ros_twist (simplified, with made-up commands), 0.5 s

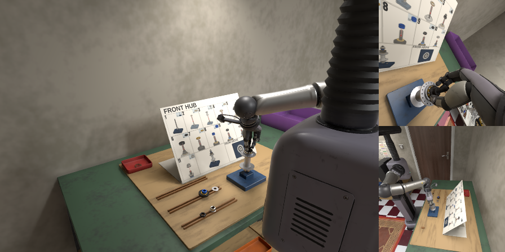R 395 -359 155, -1 1 -100, 19 -98 -1, 22, tips 14 21 104, 20 56 106, 5 56 105, -9 35 48. Base. Camera -14 341 549, 67 -65 -37, -70 -72 -1

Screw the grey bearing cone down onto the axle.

twist: {linear: {x: -0.002, y: 0.003, z: 0.000}, angular: {x: 0.01, y: 0.00, z: 2.00}}
gripper: {position: 0.026}
thumb: {thumb_x: -0.002, thumb_y: 0.000, thumb_z: 0.000}
index: {index_x: -0.002, index_y: -0.001, index_z: 0.000}
middle: {middle_x: 0.002, middle_y: -0.002, middle_z: 0.000}
ring: {ring_x: 0.000, ring_y: -0.003, ring_z: 0.011}
cmd_vel: {linear: {x: 0.000, y: 0.000}, angular: {z: 0.000}}
